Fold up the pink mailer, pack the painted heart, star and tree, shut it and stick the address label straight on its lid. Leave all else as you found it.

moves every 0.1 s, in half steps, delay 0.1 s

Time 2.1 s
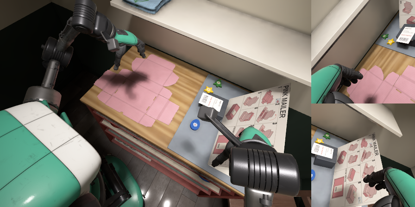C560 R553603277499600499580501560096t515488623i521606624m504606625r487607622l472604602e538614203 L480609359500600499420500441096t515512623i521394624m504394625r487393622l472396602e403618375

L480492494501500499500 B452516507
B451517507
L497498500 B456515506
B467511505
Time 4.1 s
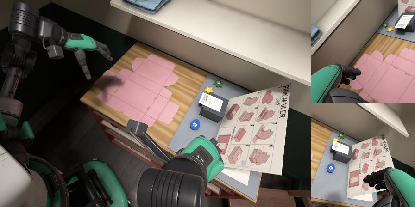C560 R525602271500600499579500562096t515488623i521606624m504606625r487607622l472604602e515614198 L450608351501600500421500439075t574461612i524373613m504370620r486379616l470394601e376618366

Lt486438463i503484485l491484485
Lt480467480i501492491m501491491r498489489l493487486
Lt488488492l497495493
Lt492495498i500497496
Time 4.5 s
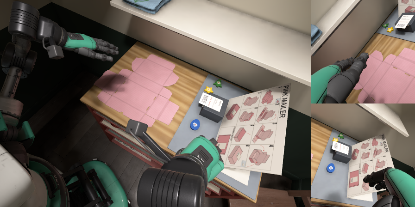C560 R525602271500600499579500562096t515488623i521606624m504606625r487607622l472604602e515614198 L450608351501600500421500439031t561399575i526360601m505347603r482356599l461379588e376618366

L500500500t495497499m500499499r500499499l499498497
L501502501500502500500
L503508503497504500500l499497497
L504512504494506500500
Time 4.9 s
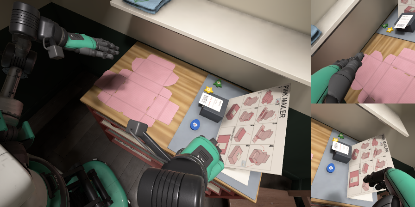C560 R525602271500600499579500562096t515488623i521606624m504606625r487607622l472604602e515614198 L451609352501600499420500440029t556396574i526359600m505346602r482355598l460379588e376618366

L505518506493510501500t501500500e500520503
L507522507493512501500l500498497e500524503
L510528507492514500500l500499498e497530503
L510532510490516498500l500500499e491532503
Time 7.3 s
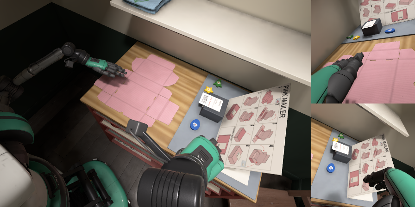C560 R525602271500600499579500562096t515488623i521606624m504606625r487607622l472604602e515614198 L444671384524594476403521487029t556396574i526359600m505346602r482355598l460377585e340653353

L469544534513498496500e469488485
L471540533514498498500e474488486
L472536529514500498500e476486489
L474530528516500499500e479482492
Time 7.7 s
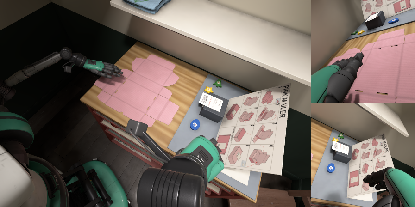C560 R525602271500600499579500562096t515488623i521606624m504606625r487607622l472604602e515614198 L438680391526595486404525488029t556396574i526359600m505346602r482355598l460377585e334651350

L477528525514500500500e482484492
L478524523514500500500e486484494
L481522521511500500500e486484494
L484520518511500500500e490488495
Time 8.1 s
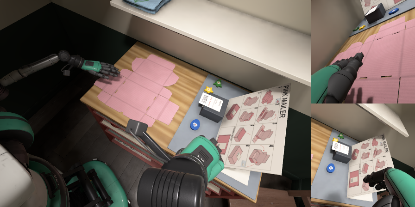C560 R525602271500600499579500562096t515488623i521606624m504606625r487607622l472604602e515614198 L433685397526596495404526490029t556396574i526359600m505346602r482355598l460377585e331647349

L487516515510500502500e490490495
L488512511507500502500e496494498
L491510508506500500500e496494498
L496504507
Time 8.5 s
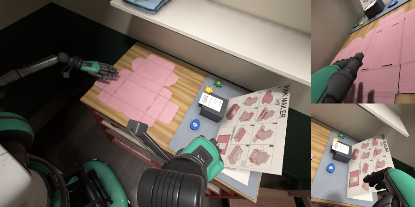C560 R525602271500600499579500562096t515488623i521606624m504606625r487607622l472604602e515614198 L431688400526597501404526492029t556396574i526359600m505346602r482355598l460377585e330646348

L497502503503500500500
hold
hold
L500500500
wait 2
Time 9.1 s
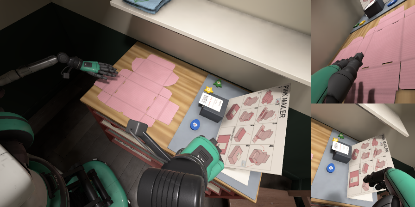C560 R525602271500600499579500562096t515488623i521606624m504606625r487607622l472604602e515614198 L431689400526597502404526492029t556396574i526359600m505346602r482355598l460377585e330646348

Rt518509502i501507497m500503500r500501500
Rt548539497i502520490m500516497r499508497l499502499
Rt559569479i504529482m500529491r498521491l496506496
Rt538589459i505531476m500538481r497526486l492512490
Rt500580455m501530481r496527481l491514487
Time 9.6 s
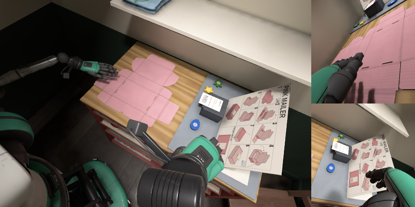C560 R525602271500600499579500562078t571536614i524628612m504629620r486621616l470608600e515614198 L431689400526597502404526492029t556396574i526359600m505346602r482355598l460377585e330646348

Rt481551470m501515488l492513486
Rm500507493r498510491l495509490
Rt488507498i500504496r499505495
R500500500t493504498
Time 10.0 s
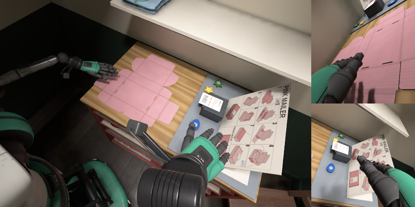C560 R525602271500600499579500562030t561601576i526640601m504652603r483644599l461620589e515614198 L431689400526597502404526492029t556396574i526359600m505346602r482355598l460377585e330646348

R501504507499496501500
R504516521497486503500i500501498
R507534543496472504500i500501498
R511552567496458507500i500500499
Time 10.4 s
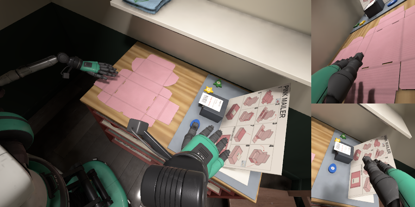C560 R526604274499600498574502567029t555604574i526643597m504653602r482645597l461620589e516616200 L430689400526597502404526492029t556396574i526358600m505346602r482355598l460377585e330646348

R513572587495446510500
R511590602498438510500
R509608612504434510500e504552548
R505626619511432509500e500562547
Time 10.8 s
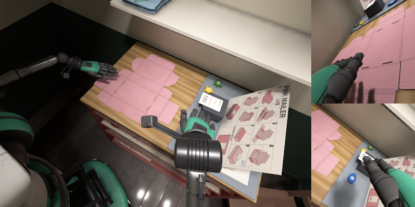C560 R528621293494600493541509591029t555604574i526643597m504653602r482645597l461621588e517625210 L431689400526597502404526492029t556396574i526358600m505346602r482355598l460377585e330646348

R501638620518434508500e496568551
R497646616524440505500e490574551 Li500499499
R492650609528448501500e484578545
R487650597530458499500e479576539
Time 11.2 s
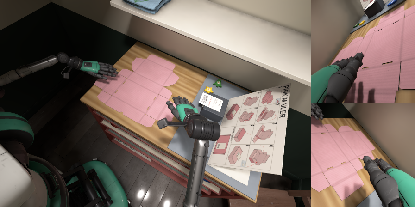C560 R527651318490599502495498600029t555604574i526643597m504653602r482645597l461621588e515640221 L431689400526597502404526492029t556396574i526358599m505346602r482355598l460377585e330646348

R483642582528468498500e476572533 Li501499498
R482626566526476495500e477562525
R484606550521484494500e480552519
R488582536517490495500e481540512 Li500500499
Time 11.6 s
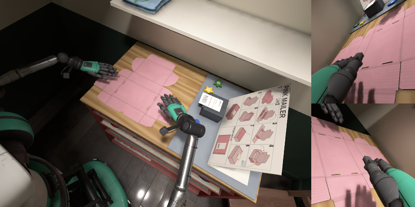C560 R524679335490598518472480594029t555604574i526643597m504653602r482645597l461621588e510653228 L431689400526597502404526492029t556396574i527359600m505346602r482355598l460377585e330646348

R492554521511494495500
R495526510 Li500499499
Rl499502497 Li500496495
hold
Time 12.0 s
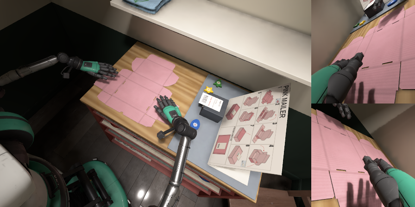C560 R522689339491597524468475591029t555604574i526643597m504653602r482645597l461621588e508656229 L431689400526597502404526492028t556396574i527361602m505346602r482355598l460377585e330646348

hold
R503538497503500500500 L499538501
R503576494 L498572504
R502582496 L498578504e510494510
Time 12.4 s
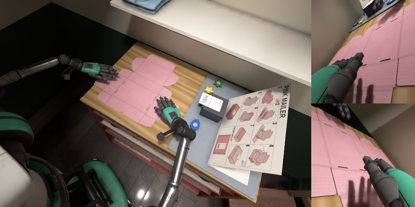C560 R523697339491597525468474591029t555604574i526643597m504653602r482645597l460621588e507660229 L430697401526597502404526492028t556396574i526360601m505346602r482355598l460377585e330646349

R500560500 L500558503500500500500e510492510
R500534500 L499532499
L499508499
hold
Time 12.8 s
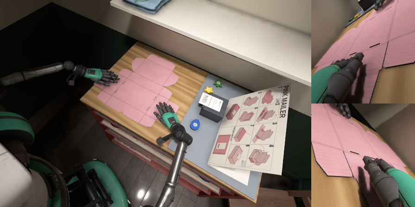C560 R523705339491596525467474591029t555604574i526643597m504653602r482645597l460621588e505663229 L430705401526597502404526492029t556396574i526359601m505346602r482355598l460377585e331645350

L500500500i501497496
hold
hold
R499500499 Li500497495
R499504499 L501504499i500497495
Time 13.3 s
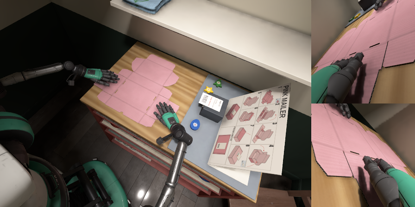C560 R523705339491596525467474591029t555604574i526643597m504653602r482645597l460621588e505663229 L430705401526597502404526492029t556396574i527359600m505346602r482355598l460377585e332645350

R500508500 L501508499i500497496
R500510500 L500510500
R500510500 L499514499
R500512500 L499516499i500498497
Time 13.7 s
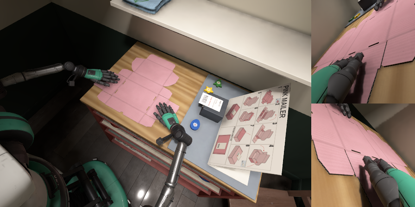C560 R523707339491596525467474591029t555604574i526643597m504653602r482645597l460621588e505664229 L431706401527596502404527492030t556396574i526357598m505345601r482355597l460377585e332646350

R500498500 L500498500m500502502
Li500503502
R501496501 Li501499497m500503503
Rl500502497 Li501498496
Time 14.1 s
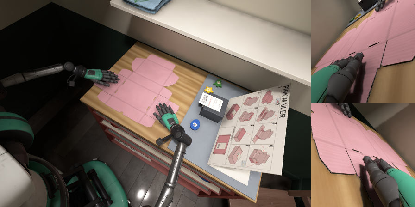C560 R523707339491596525467474591030t555604574i526643597m504654602r482645597l460621588e505664229 L431706401527596502404527492029t556396574i526358599m505346601r482355597l460377585e332646350

Li501498495
Li501498494m499502502
R500500500 L499502499i501498495m499502503
R501504499 L499504499i500500501
